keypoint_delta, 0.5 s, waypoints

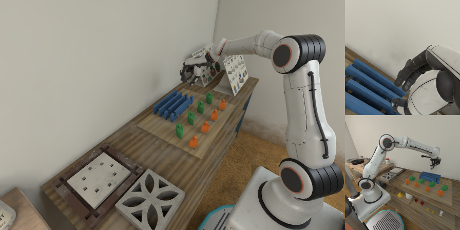R 101 494 949, -15 98 11, -82 -19 54, 24, tips 21 44 176, 34 89 178, 9 89 178, -14 57 94, -30 55 85. Base. Camera 736, 0 63 78, 100 -1 0

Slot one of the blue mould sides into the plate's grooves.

R502500501503501497496499502t500499500i500500500m500500500r500500500l500500500 B514535501
